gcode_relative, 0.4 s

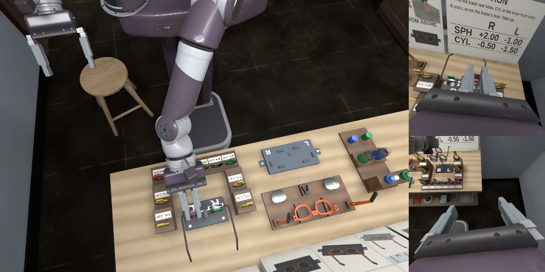R 216 -362 322, 68 0 -73, 11 -99 11, 94. L 626 -135 192, 82 0 -57, -1 -100 -1, 17. Base. Camera 673 -118 782, -38 9 -92, 23 97 0

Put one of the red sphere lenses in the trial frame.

T1 G91 G1 X0.4 Y0.0 Z-0.1
T2 G91 G1 X4.2 Y-0.2 Z-22.7 A0.0 B0.0 C0.0 S7.8
